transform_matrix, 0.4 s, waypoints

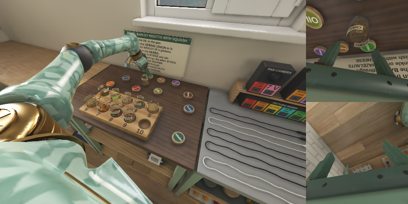R 29 -605 729, 0 -1 -100, -1 100 -1, 110. L 637 528 918, 38 -9 -92, 22 97 0, 72. Base. Head 40 45. Camera 154 52 1311, 54 45 -71, 64 -77 0
right matrix: -1.000 -0.010 0.004 0.029 -0.010 1.000 -0.010 -0.605 -0.004 -0.010 -1.000 0.729; gripper: 0.110
left matrix: -0.899 0.225 0.375 0.637 0.208 0.974 -0.087 0.528 -0.385 0.000 -0.923 0.918; gripper: 0.072
base: 0.000 0.000 0.000
head: 0.699 0.787

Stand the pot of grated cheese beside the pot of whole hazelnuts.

right matrix: -1.000 -0.010 0.003 0.029 -0.010 1.000 -0.009 -0.605 -0.003 -0.010 -1.000 0.728
left matrix: -0.899 0.225 0.375 0.640 0.213 0.974 -0.075 0.527 -0.383 0.012 -0.924 0.877
